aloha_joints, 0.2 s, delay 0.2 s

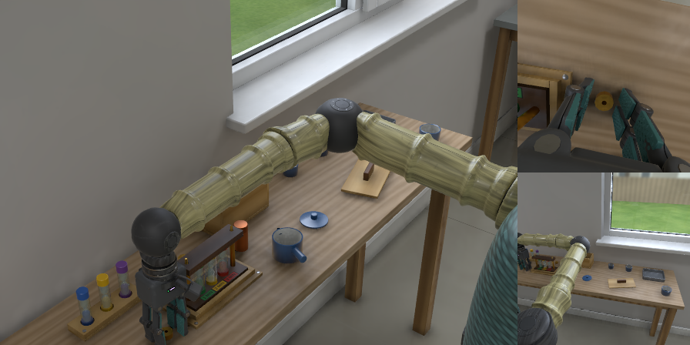R joints 98 8 84 88 97 86 -87, 710 206 21, 1 -1 -100, 24 97 0, 41. Torso joints 412. Camera 11 980 1001, 45 -72 -52, -85 -53 -1
[1.703, 0.137, 1.469, 1.537, 1.698, 1.496, -1.516, 0.37, 0.412]

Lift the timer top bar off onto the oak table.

[1.724, 0.138, 1.480, 1.536, 1.719, 1.512, -1.490, 0.36, 0.412]
